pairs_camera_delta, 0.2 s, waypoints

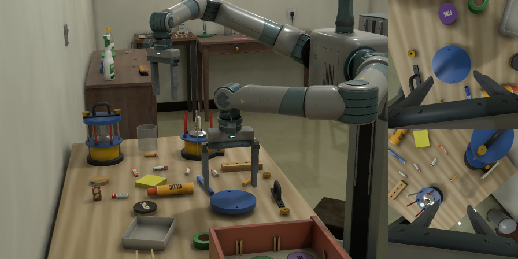R -105 -131 2030, 4 96 29, -71 -18 68, 87. L 104 157 1597, 2 95 30, -99 6 -12, 127. Base. Camera 688, -3 -96 -30

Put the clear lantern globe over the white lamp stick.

R: position x=-63 y=+20 z=+22 rotation rx=+0.1 ry=-7.3 rz=-1.7 grip=+3 | L: position x=+0 y=+0 z=+0 rotation rx=+0.1 ry=+0.0 rz=+0.0 | base forward=+0 left=+0 turn_left=+0.0
